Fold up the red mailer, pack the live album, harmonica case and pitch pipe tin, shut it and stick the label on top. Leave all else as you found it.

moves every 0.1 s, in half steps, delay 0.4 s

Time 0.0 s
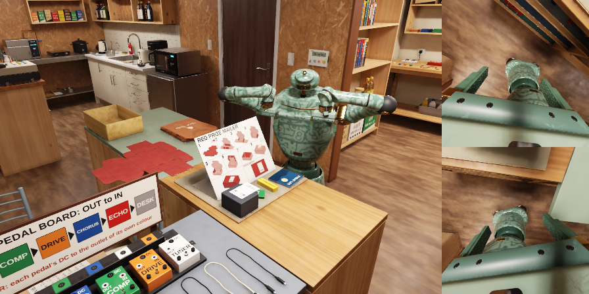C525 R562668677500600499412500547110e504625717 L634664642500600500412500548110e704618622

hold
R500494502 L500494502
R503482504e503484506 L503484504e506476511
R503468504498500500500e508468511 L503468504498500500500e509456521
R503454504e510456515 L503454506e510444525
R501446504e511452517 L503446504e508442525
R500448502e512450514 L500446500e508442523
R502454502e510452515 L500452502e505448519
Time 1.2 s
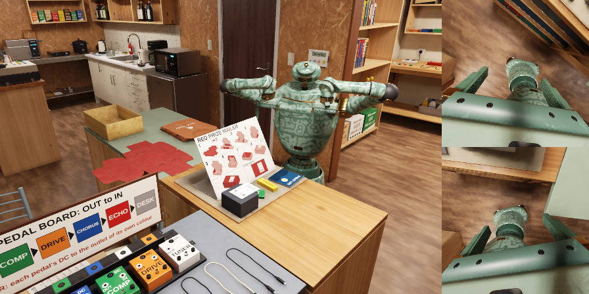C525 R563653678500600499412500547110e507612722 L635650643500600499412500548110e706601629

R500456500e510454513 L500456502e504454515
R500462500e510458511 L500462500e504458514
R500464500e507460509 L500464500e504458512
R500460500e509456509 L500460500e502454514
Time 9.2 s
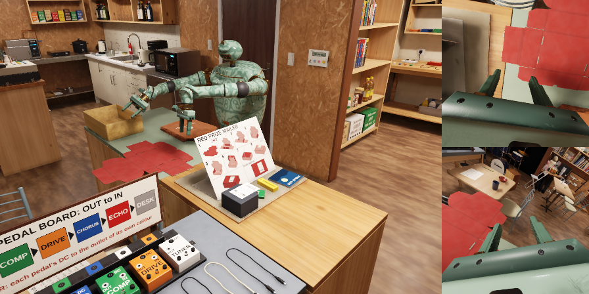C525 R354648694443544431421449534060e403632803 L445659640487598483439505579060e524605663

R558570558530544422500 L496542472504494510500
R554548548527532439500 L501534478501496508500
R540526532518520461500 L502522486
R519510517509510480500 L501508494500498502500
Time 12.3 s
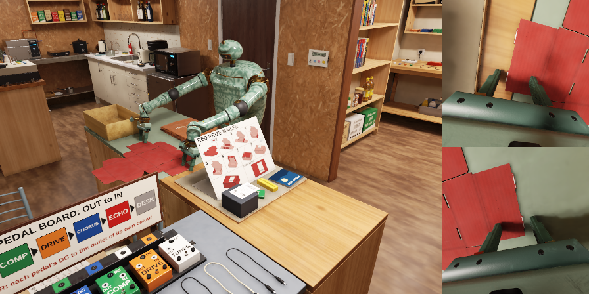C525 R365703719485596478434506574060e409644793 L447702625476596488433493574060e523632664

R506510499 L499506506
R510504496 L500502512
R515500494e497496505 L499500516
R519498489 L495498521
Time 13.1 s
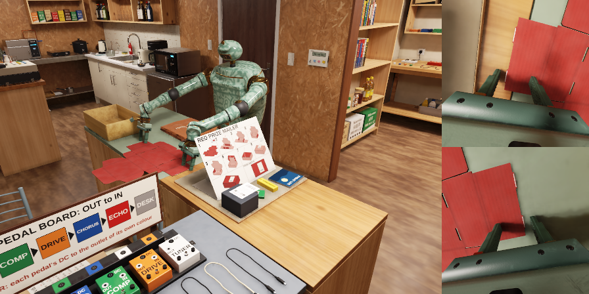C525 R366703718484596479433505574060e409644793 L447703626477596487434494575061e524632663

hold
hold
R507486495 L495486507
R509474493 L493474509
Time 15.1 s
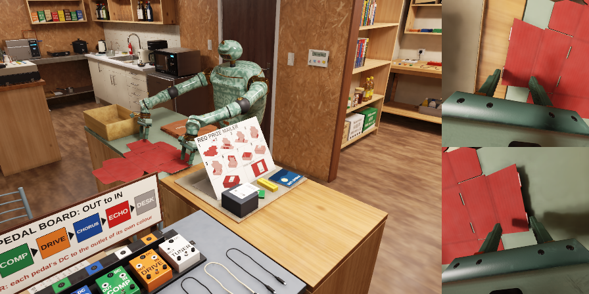C525 R367699718485596478434507575060e408643794 L447698628476596488434493575060e525630662

L500500502
hold
R502498500
R502498498
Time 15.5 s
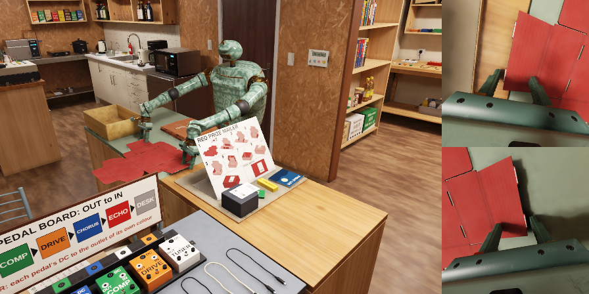C525 R367702718485596478434507575060e409644794 L447701627476596488434493574060e525631662

hold
hold
hold
R504500497 L492500499
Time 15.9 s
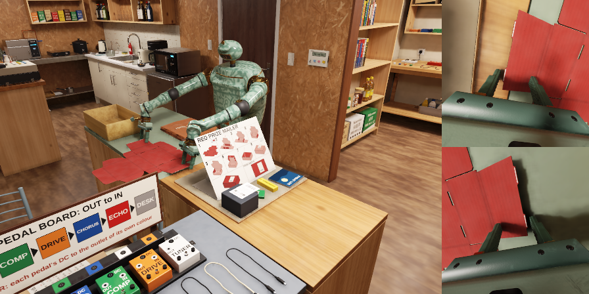C525 R367702718485596478434507575060e409644794 L447701627476596488434493575060e525631662

R505504491500502500500 L486502500500502500500
R506504489 L484504502
R507498491 L488500504
R509484491496500499500 L489486510502502502500
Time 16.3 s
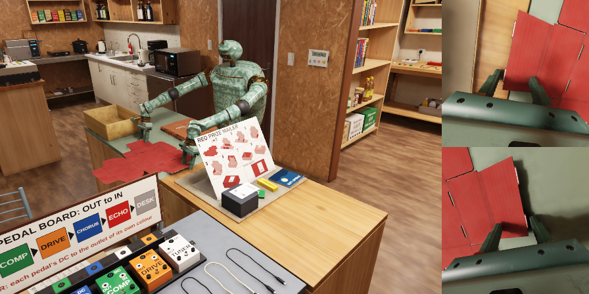C525 R367702717485596478434507575060e409644793 L446701627476596488434492574060e524631663

R512470488493500495500 L488470514505502507500
R518460483488500490500 L483460521510500511500
R521456477486500488500 L480456525514500512500
R528458471486500488500 L473458533514502512500
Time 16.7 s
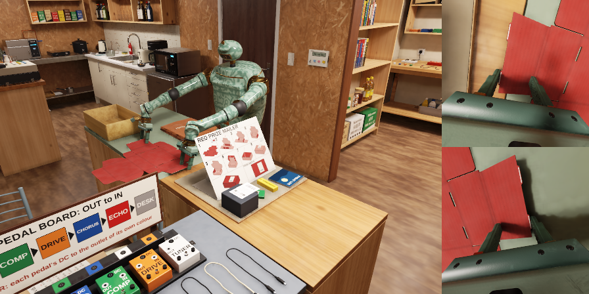C525 R368702716485596478435507575061e410644792 L444702627476596488434493575062e521632665

R533464464488498490500 L467464538512502510500
R535478462497498496500 L466478540505500503500
R534492460507500505500 L466492540495500495500
R535508462516500514500 L468508540484502486500
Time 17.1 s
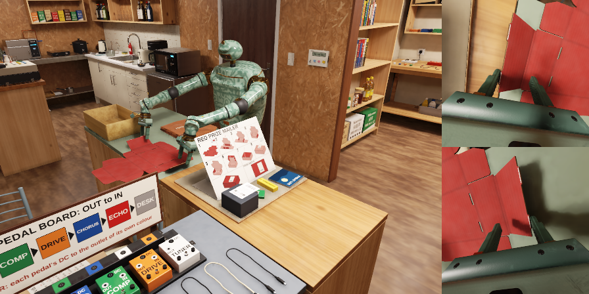C525 R371693712491595470436517575060e408641793 L441692631469595496435483574061e523628663

R531514467521500519500 L473514535479500481500
R519510481514500514500 L483508521484500486500
L491502509
hold
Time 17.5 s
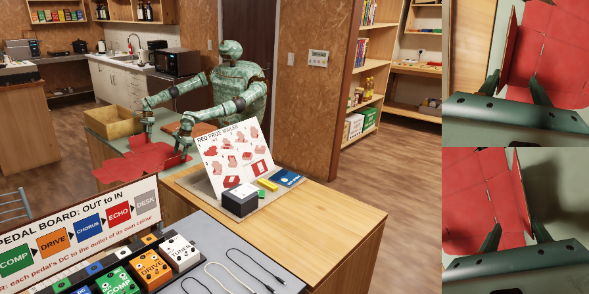C525 R378691704489596474435513575060e411639785 L434690639472596493435487575061e518626666

L499500504
hold
R498500502505500503460 L504500497495500497460
R489502510514500510460 L508500487488500490460
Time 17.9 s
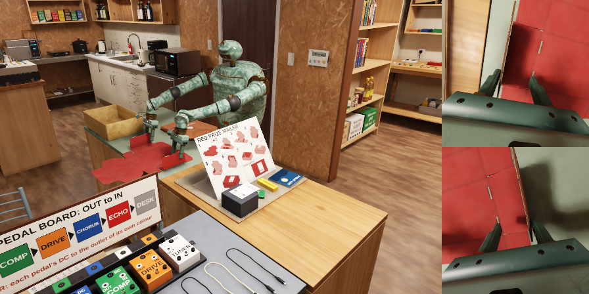C525 R379692702482596481435503576060e413639781 L432691641479597485434497575061e513626669

R484502515519500517460 L513500478481502485460
R480502517521500519476 L514502475479502481479
R491502509516500514500 L504500489484502486500
R502500498507500507500 L498500500493502493500
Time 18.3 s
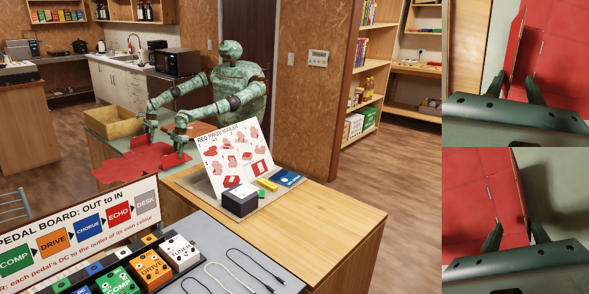C525 R378692703479597485435498576024e414638779 L433691640482597481435502576021e512626670

R504480497503500504500e499484494 L498480502497500496500
R502444500503500504500 L500446502497500496500
R505416503503500504500 L505416505495500497500e508448489
R508410511503500506500 L514410510495500497500e518438483
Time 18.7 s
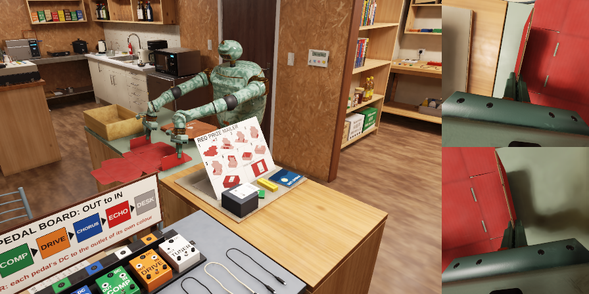C525 R375693706468595497436481574002e416637776 L435692635492595469436519574003e508625673

R520412521503500506500 L523412519493500497500
R532416533501500506500 L535416531494500499500
R541418544499500506500 L547418541494500501500
R546418549499500506500 L554418548496500503500
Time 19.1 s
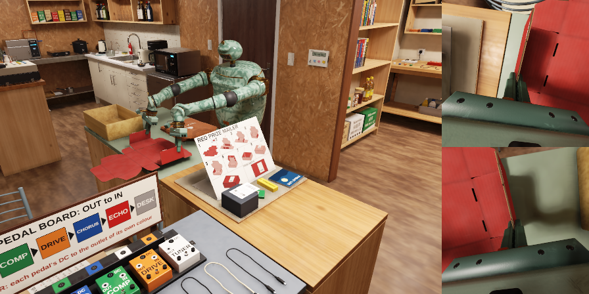C525 R376678706466594499436478574002e414630776 L436678636494594466436522574002e509616671

R549420551499500506500 L556420550496498503500
R549420551499498506500 L556422548496498503500
R549422551499498506500 L556422548496500503500
R551420551499500506500 L556420550496500501500
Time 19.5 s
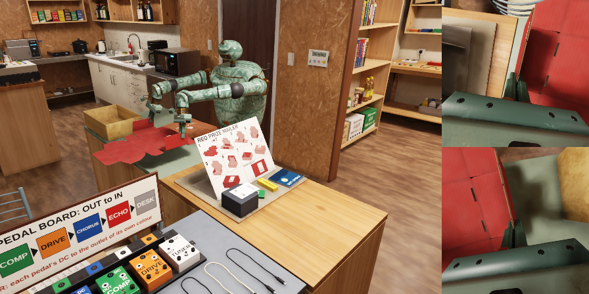C525 R383663712463593498437476574002e409625783 L443663643493593463436524573002e517606666

R551420553499500506500 L556420550494498501500
R549422553499500506500 L556420550494498501500
R549422553499500506500 L556420548494498503500
R549420551499500506500 L556420548
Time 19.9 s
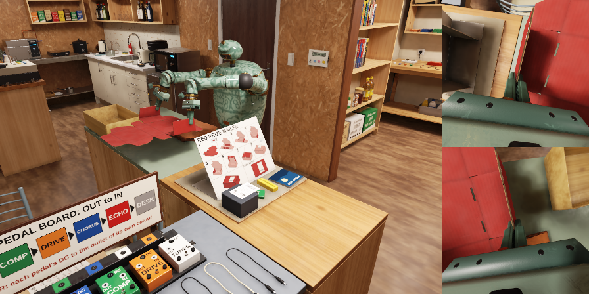C525 R393647722459591496437475574002e404614793 L454646653490591460434524571002e530594663

R551420551499500506500 L556420548494498501500
R549420551499500508500 L554420548494498501500
R549420551497500509500 L554420548494498503500
R549420551497500507500e537418545 L556420548494498503500
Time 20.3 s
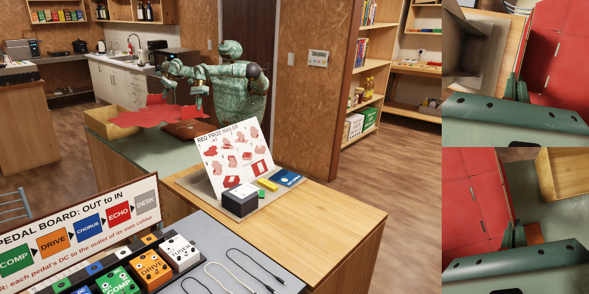C525 R406628733456589493438475574002e405594803 L467628665488589457433525570002e542578666

R549420551499500506500e548414549 L556420548494498501500
R549420551499500508500e553420550 L556420548494498501500
R539438540 L544436538494498501500
R520468521501500504500 L525466516
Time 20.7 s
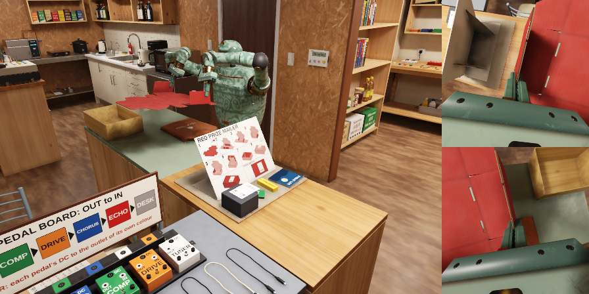C525 R416612743452587490438475575002e411578812 L478611676485587453432525568002e553566672

Le500498502
hold
hold
L504498499
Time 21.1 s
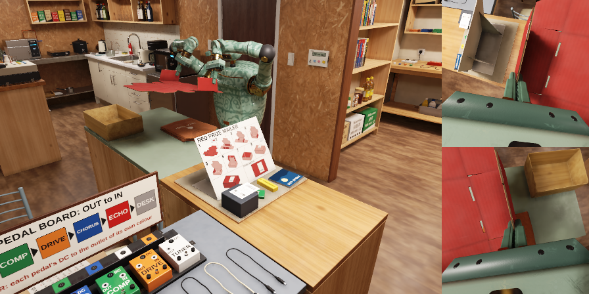C525 R425600751450586488439474575002e418566819 L486599684484586451431526567002e560559679

hold
B500503500
R496500503 B499506500
B499509499
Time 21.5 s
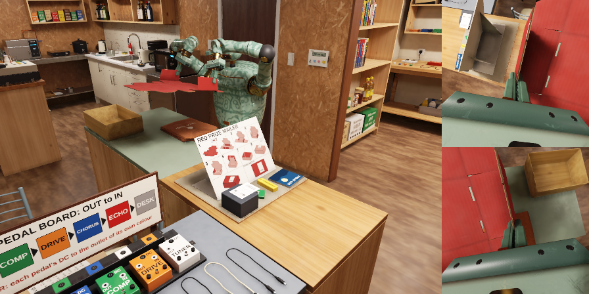C525 R424600750451586489438475575002e418566819 L486599683484586451431526568002e560560678

B499511499
B499514499
B498517499
B498520499
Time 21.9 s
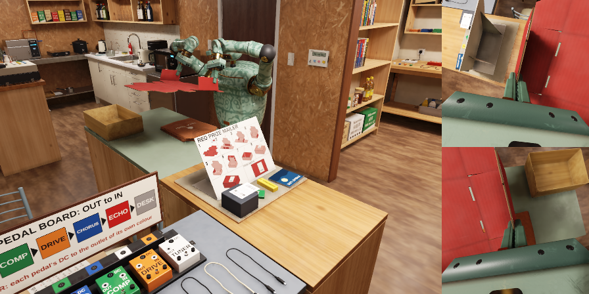C525 R425600750451586489438475575002e419566819 L487599682484586451431526568002e561560678

B497523499
B497526498
B497529498
B497531498
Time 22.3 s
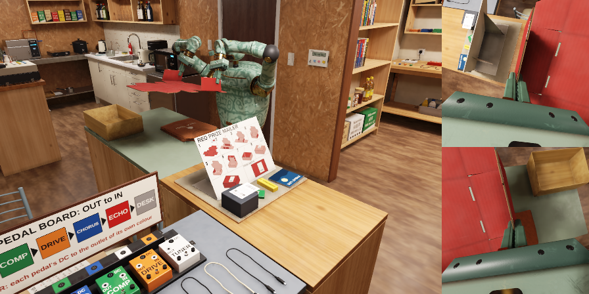C525 R431600745451586489439475575002e425566814 L492599678484586451431526568002e566560673

B497533498
B496536498
B496539498
B496541497
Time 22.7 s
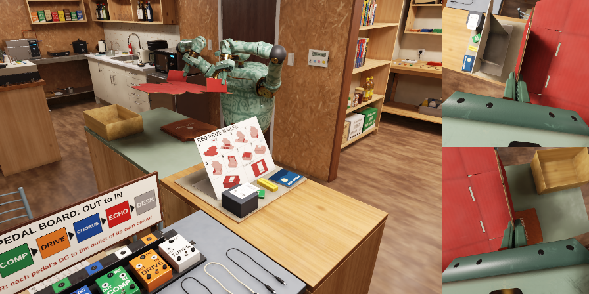C525 R439600738450586489439475575002e434566807 L501599670484586451431526568002e575560665

B496543497
B495545497
B495547497
B495549497
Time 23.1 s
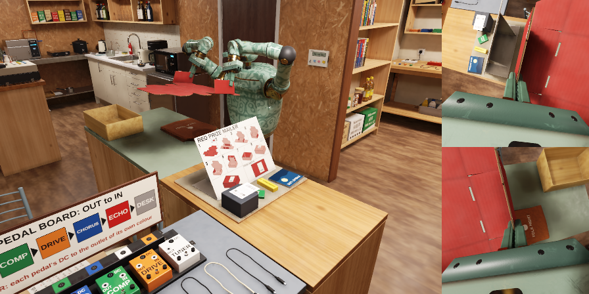C525 R451600728450586489440475576002e446566797 L512599660483586452432526569002e586560654

B495551497
B494552497
B494554497
B494556497
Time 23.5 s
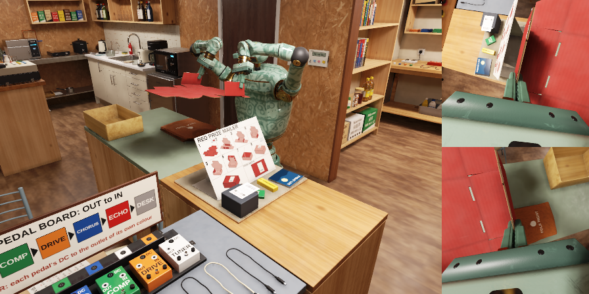C525 R463600717450586490440475576002e457566788 L524599649483586452432526569002e596560644

B494557496
B494558496
B494559496
B494560496
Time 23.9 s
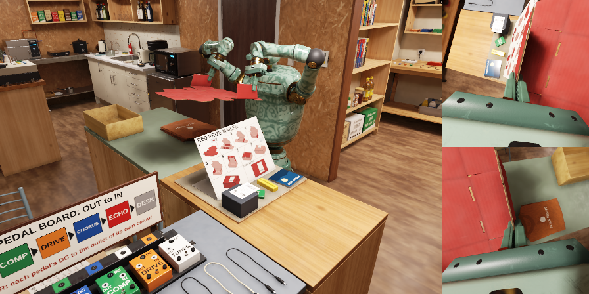C525 R480600703450586490441475577002e474566774 L539599634483586452433526570002e611560629

B494561496
B494562496
B494562497
B493562497
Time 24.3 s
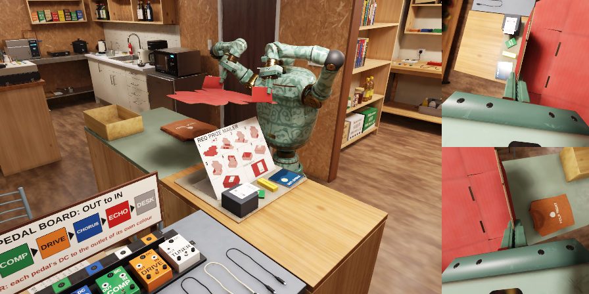C525 R499600685450586491442475577002e497566754 L558599615482586452434526571002e632560607

B493562496
B493563496
B494563496
B494563496
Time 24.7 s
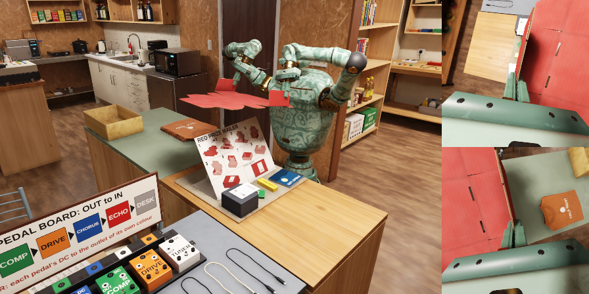C525 R518600668450586491443475578002e516566737 L576599597481586452435525571002e649560589

B494562496
B494561496
B494561496
B493560496
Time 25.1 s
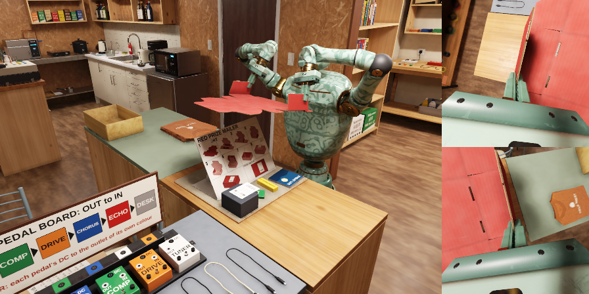C525 R536600651450586492444475579002e535566720 L593599579481586453436525572002e667560570

B493559497
B494558497
B495557496
B495556496
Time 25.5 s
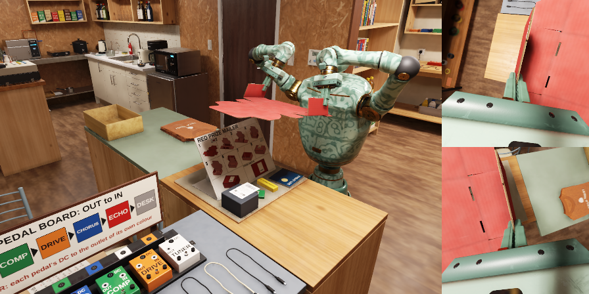C525 R554600634450586493444475579002e554566703 L610599562480586453436525573002e684560551

B494554497
B494552497
B495551497
B495549497
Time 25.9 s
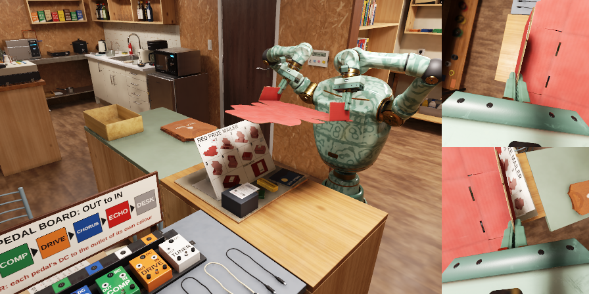C525 R570600617450586493445475580002e571566687 L626599545480586453437525574002e699560533

B495547497
B495545497
B496543497
B496541497
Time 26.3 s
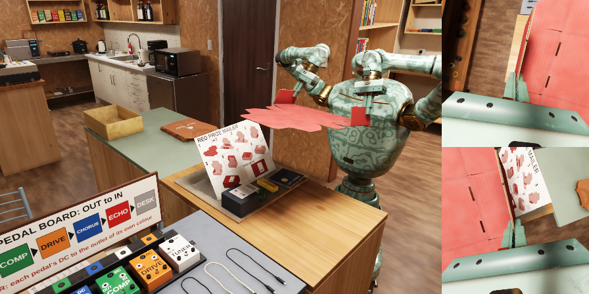C525 R583600605450586493446475580002e582566675 L638599532479586453438526574002e710560521

B496539498
B496536498
B496533498
B497531498
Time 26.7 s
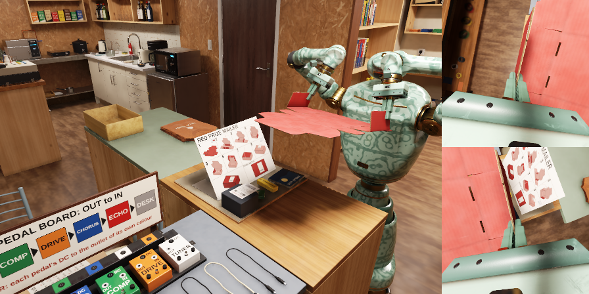C525 R596600592450586494447475581002e596566662 L650599518479586453438525575002e722560507

B497529498
B497526498
B497523499
B498520499
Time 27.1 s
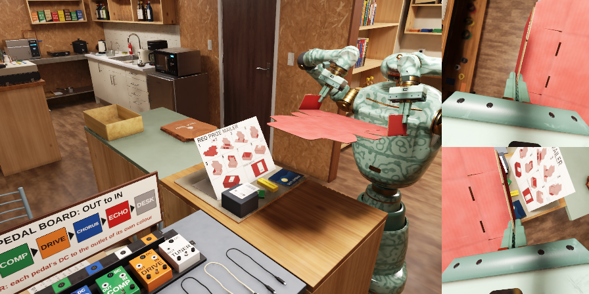C525 R607600580450586494447475581002e609566649 L661599507479586453439525575002e734560493

B498517499
B499514499
B499511499
B499509499
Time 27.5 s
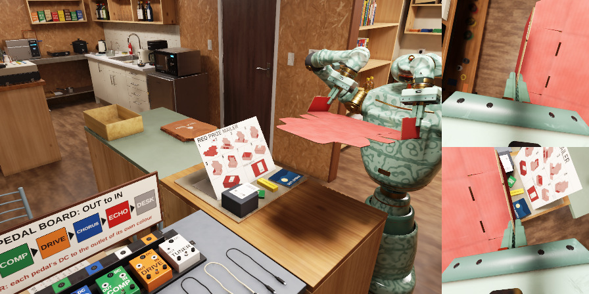C525 R614600573449586494448474581002e616566642 L667599499478586454439525575002e740560486

B499506500
hold
hold
hold
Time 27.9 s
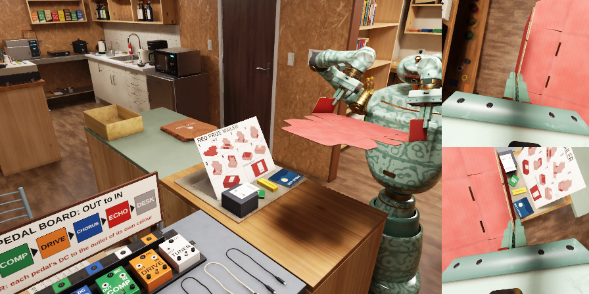C525 R617600570450586495448474581002e619566639 L670599496478586454439525575002e743560482

R494542499502498498500 L498542502502498498500
R489584494506498497500 L496584501503496493500
R483606493508496497500e457558483 L492608499503496491500
R479606493508496497500e457564483 L492606499503496491500
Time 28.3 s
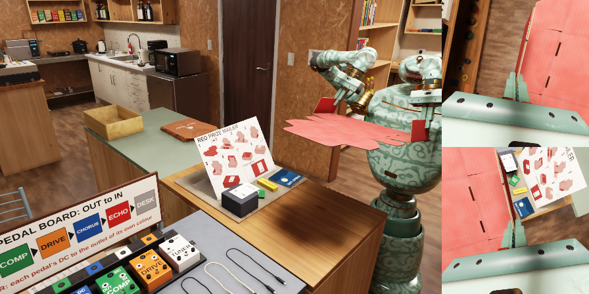C525 R617600569450586495448475581002e620566638 L671599495478586454439525575002e744560482

R483606497506496497500e459566486 L496606501503496491500
R485604496506498497500e463568484 L498606500501496492500
R483604495508498497500 L496606499501496492500
R481606495508496497500 L494606499503496491500
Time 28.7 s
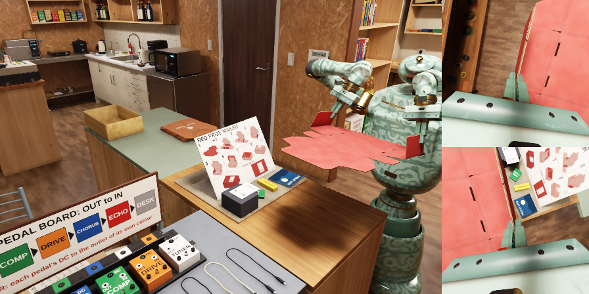C525 R614619568453588496445474579002e612577636 L669619495483588455438526574002e737565477

R481608495508496497500 L494606499503496491500e449552482
R483606497508498497500 L496606501501496492500e447556484
R483606495508498499500 L498606500501496492500e447560488
R481606495508498499500 L496606499501496492500
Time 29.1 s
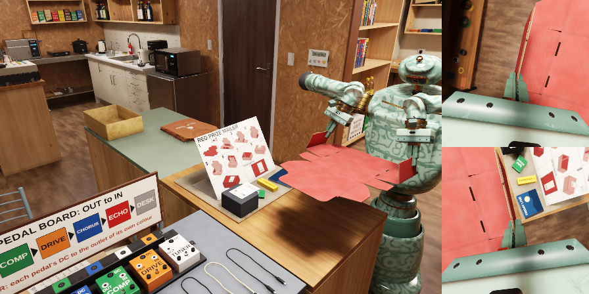C525 R611641566456590499442473577002e605592632 L668641495489590457438527573002e728574473

R481606495508498497500 L496606499501496492500
R481602497508498499500 L496604499501496492500
R486594498506498499500 L498594500501496492500
R488582498506498501500e502562489 L500582498
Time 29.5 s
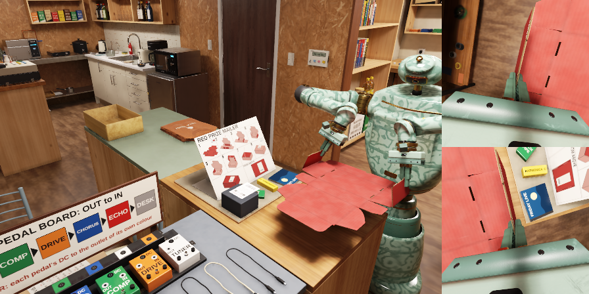C525 R608661565459591501439471574002e602604630 L667660496494591459437528572002e720583470

R492564499 L500564500
R496550501502500502500 L500552500
R498544500 L500544500498500498500
R500538500 L500538500
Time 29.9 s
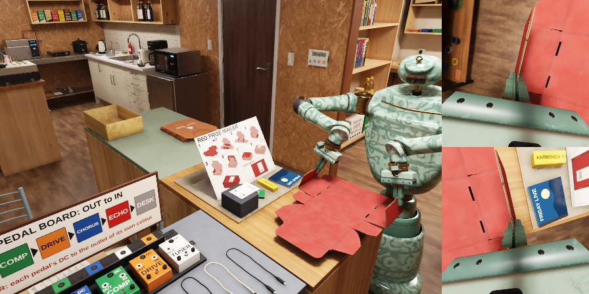C525 R605683564462592504436471571002e600622628 L665682496499592461436530571002e710599469

R500524500 L500524502
hold
hold
hold
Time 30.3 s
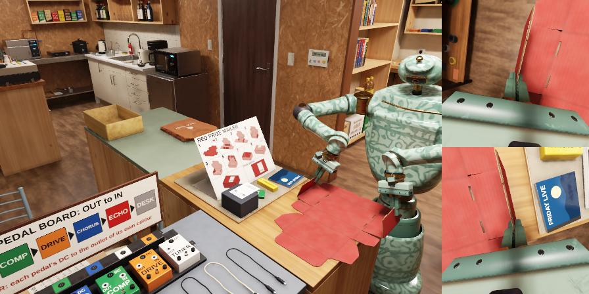C525 R604693564461592504436470571002e601629628 L665692496500592461436530571002e707605470

R497498507491502491540 L507498495511500508540
R492496511479502481540 L513494490521500519540e576520454
R488492516474502478540 L516492485526500522540e599526446
R486490516474500478518 L514492486526500522518
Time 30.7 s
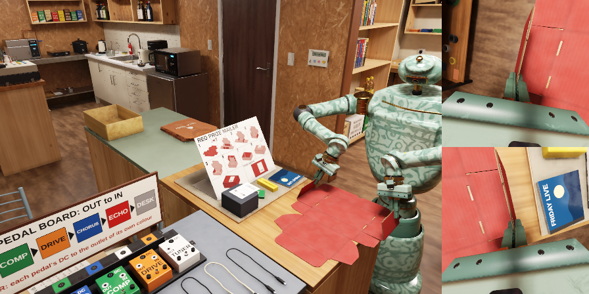C525 R604694564461592505436469571002e601629627 L665693496501592460436531571002e706606470

R486484514474500478500 L512486486524500523500
R490476512476500477500 L511476490524500523500
R498458511479500481500 L504460497521500519500
R509444509481500483500 L491446506521500515500
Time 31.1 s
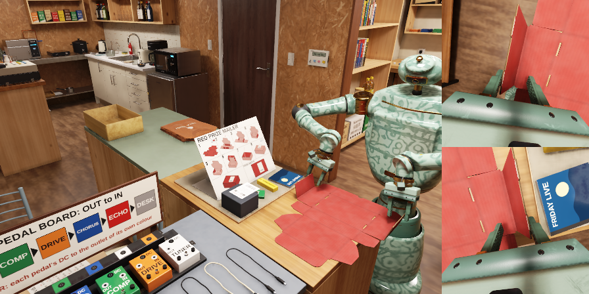C525 R603693566473596492434487574059e602631638 L667692493489596474434513574060e718609463

R526440510481500481500 L469440523518500511500
R542444512482498478500 L449444536518500509500
R555450514482498478500 L433452549518502509500
R559458513482500478500 L431458549517502507500
